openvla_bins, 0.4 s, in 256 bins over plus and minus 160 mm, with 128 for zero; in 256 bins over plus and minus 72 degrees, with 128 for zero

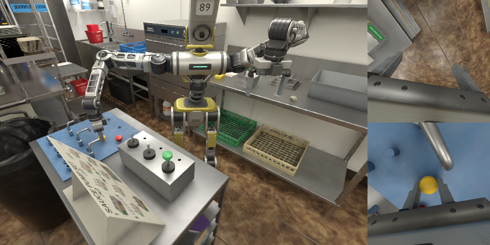R -450 81 976, 0 83 55, -47 -49 74, 36. L 301 -113 666, 0 83 55, 100 -2 4, 110. Base. Camera 646, 0 -83 -55

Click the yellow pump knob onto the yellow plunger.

150 97 88 128 126 127 62 128 128 128 128 128 128 255 128 128 128
